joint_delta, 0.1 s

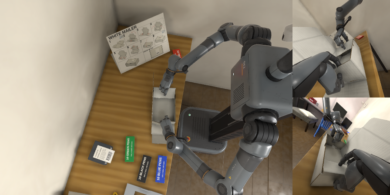R joints 7 46 -42 111 64 -41 -37, 434 -92 67, 5 17 -98, 34 92 17, 29, tips 17 14 123, 26 76 125, 6 44 75, -13 40 67. L joints 8 56 -62 92 -18 19 51, 409 118 36, 15 -38 -91, -42 81 -41, 0, tips 16 -39 105, 25 -53 109, 6 -45 63, -14 -43 56. Torso joints 802. Base. Camera 487 405 1309, 6 -33 -94, -99 -15 -1

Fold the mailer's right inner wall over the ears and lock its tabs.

R528508515438737489255490t500507500i499493499m500500500r500500499 L473478525481498508457500t506480490i498522484m500500501r500500500 T499 B500500500
